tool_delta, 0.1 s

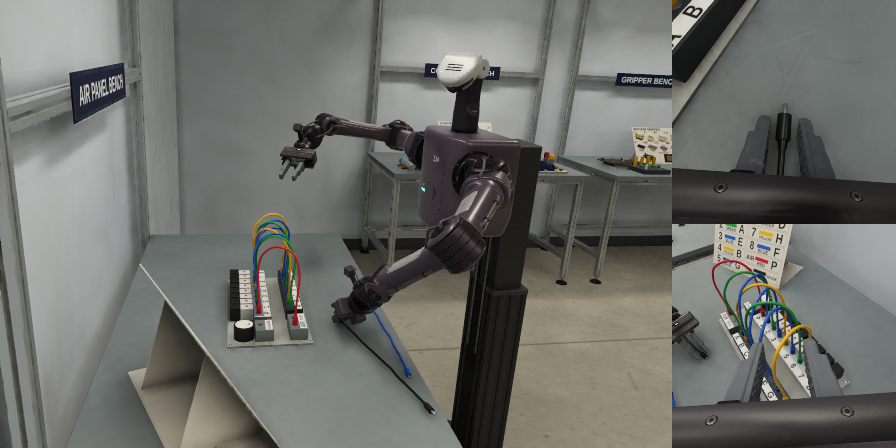R -133 396 1767, -29 47 -83, -95 0 32, 33. L 50 726 1446, -35 68 64, 88 0 47, 23. Base. Camera 742, 2 30 95, 100 -5 0

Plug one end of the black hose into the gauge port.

R500500500500500500500 L500500500500500500477 B500500500
